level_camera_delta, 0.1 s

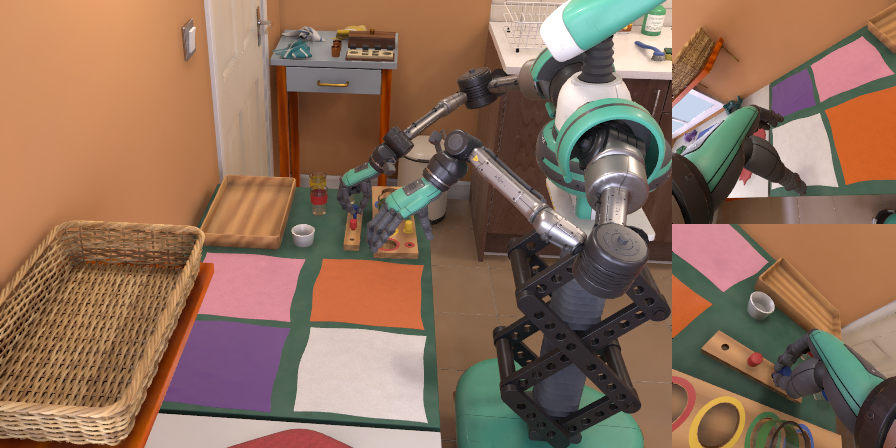R 56 948 1646, -1 100 0, -100 -1 9, 6, tips 16 35 124, 22 50 124, 6 61 126, -10 42 57, -22 41 51. L 133 747 1187, 0 100 0, 98 0 20, 96, tips 15 12 123, 21 -106 124, 4 -106 125, -13 -107 122, -28 -104 102. Base. Camera 1782, 0 52 86, 100 -1 0

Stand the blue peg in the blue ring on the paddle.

R500490500500500500494t500511496i500498499m500489495r500501499l500501499 L500500500 B500500500
